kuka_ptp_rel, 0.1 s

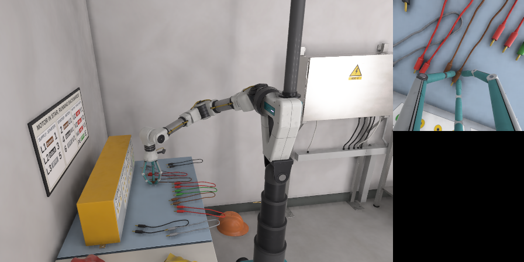R joints 62 48 -78 91 71 -80 -44, 595 -306 862, 0 0 -100, 5 100 0, 18, tips 0 -16 200, 13 8 200, -12 8 200. Torso joints 463. Base. Camera 477 1030 1675, -10 -93 -36, -99 11 -3

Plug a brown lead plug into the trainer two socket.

GRIP(14.7)
SET_middle({middle_x 2.1, middle_y -0.8, middle_z 0.3})
